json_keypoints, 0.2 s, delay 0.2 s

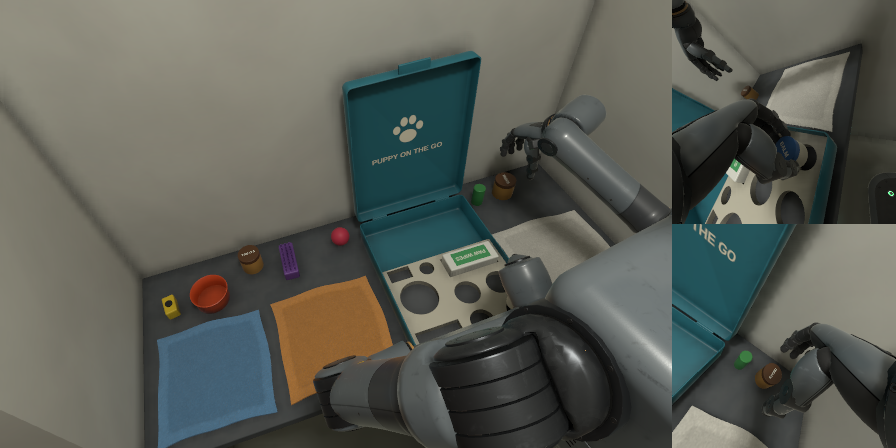R 556 -324 178, 0 1 -100, 99 -14 -1, 80, tips 17 -2 124, 28 94 125, 6 95 125, -17 95 121. L 294 -122 97, 1 0 -100, -61 80 0, 35, tips 17 -19 124, 26 -71 124, 6 -71 125, -14 -43 56. Base. Camera 6 382 930, 61 -23 -76, -44 -89 -9
{"right": {"points": [556.9, -324.9, 298.0, 506.9, -317.0, 178.3, 605.7, -331.2, 177.8], "thumb": [17.1, -1.8, 123.6], "index": [27.9, 94.3, 125.0], "middle": [5.6, 94.7, 124.7], "ring": [-16.9, 94.9, 121.2]}, "left": {"points": [293.1, -122.7, 216.6, 277.0, -100.2, 96.6, 310.4, -144.1, 96.6], "thumb": [17.2, -19.4, 123.7], "index": [25.8, -71.3, 124.2], "middle": [5.6, -71.0, 124.8], "ring": [-13.6, -43.1, 56.3]}, "base": [0.0, 0.0, 0.000]}

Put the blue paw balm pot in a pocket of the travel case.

{"right": {"points": [556.8, -324.9, 298.1, 506.8, -317.1, 178.4, 605.7, -331.2, 177.8], "thumb": [17.2, -1.8, 123.6], "index": [28.2, 94.5, 125.0], "middle": [5.6, 94.9, 124.7], "ring": [-17.2, 95.0, 121.2]}, "left": {"points": [288.3, -124.1, 209.0, 276.7, -107.5, 89.0, 301.1, -139.6, 89.0], "thumb": [18.1, -27.8, 122.4], "index": [25.8, -66.5, 123.6], "middle": [5.6, -66.9, 123.8], "ring": [-13.5, -43.2, 56.3]}}
